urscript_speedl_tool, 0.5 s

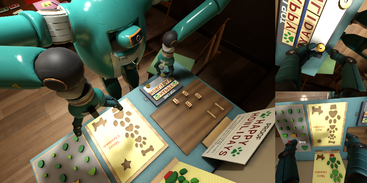R -133 399 150, 0 100 0, 78 0 63, 126, tips 0 -75 146, 12 74 147, -12 74 147. L 137 614 514, -1 100 0, -88 -1 47, 26, tips 0 22 146, 12 -21 147, -12 -20 147. Base. Camera 664, -2 85 53, 100 3 0

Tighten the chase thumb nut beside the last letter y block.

speedl(in_tool([0.000, 0.000, 0.000, 0.00, 0.00, 0.00]), a=5) # right
rq_move(0) # right
set_thumb([0.000, 0.000, 0.000]) # right
set_index([0.000, 0.000, 0.000]) # right
set_middle([0.000, 0.000, 0.000]) # right
speedl(in_tool([0.003, -0.001, 0.000, 0.00, 0.00, -2.03]), a=5) # left
rq_move(203) # left
set_thumb([0.000, 0.000, 0.000]) # left
set_index([0.000, 0.000, 0.000]) # left
set_middle([0.000, 0.000, 0.000]) # left
set_base([0.000, 0.000, 0.000])
